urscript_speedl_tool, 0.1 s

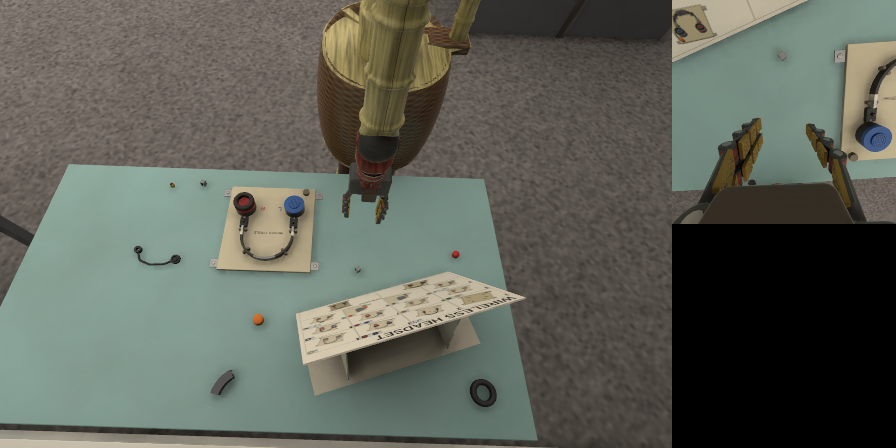R 86 788 450, -1 100 0, -100 -1 5, 70. Base. Camera 887, 2 88 47, 100 -2 0

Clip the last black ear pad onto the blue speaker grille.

speedl(in_tool([0.024, -0.246, 0.006, 0.00, 0.00, 0.00]), a=5)
rq_move(119)
set_base([0.000, 0.000, 0.00])
